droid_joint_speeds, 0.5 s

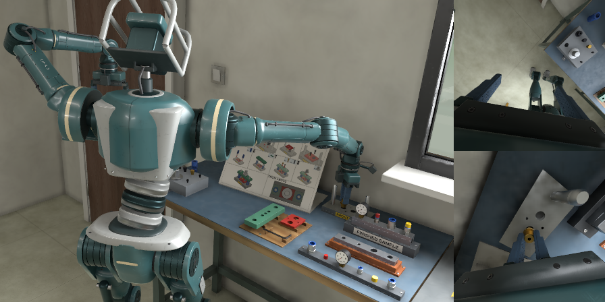R joints 88 71 -121 53 -69 65 -130, 409 -641 857, -1 0 -100, -96 -29 1, 19. L joints -16 133 31 116 131 -80 40, 365 268 1160, 0 0 -100, 0 -100 0, 110. Torso joints 426. Base. Camera -1137 -439 1597, 92 16 -36, 18 -98 5

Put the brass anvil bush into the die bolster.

[-0.05, -0.02, 0.01, -0.03, 0.03, -0.03, -0.02, 1.00, 0.00, 0.00, 0.00, 0.00, 0.00, 0.00, 0.00, 0.00, 0.000, 0.000, 0.000, 0.000]
